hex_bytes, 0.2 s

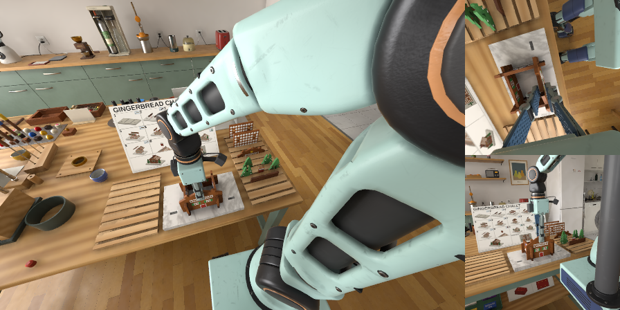R -111 464 273, 0 100 1, 27 1 -96, 17. Base. Camera 1388, 0 72 70, 100 0 0

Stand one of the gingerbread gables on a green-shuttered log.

7FF8007DB800800800DD6800800800
